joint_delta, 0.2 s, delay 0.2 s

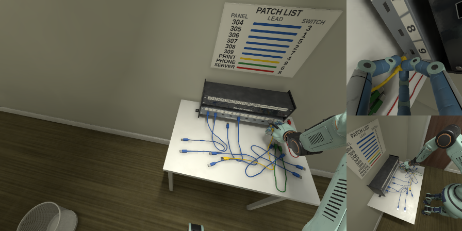R joints 25 45 106 -40 -34 81, 600 -205 84, 77 0 -64, 32 -87 38, 5, tips 0 -14 146, 2 1 140, -12 6 146. Torso joints 266. Base. Camera 47 226 758, 61 13 -79, 21 -98 0

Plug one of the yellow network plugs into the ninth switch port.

R500500500500500500495t499516491i499498499m513484489 B500500500
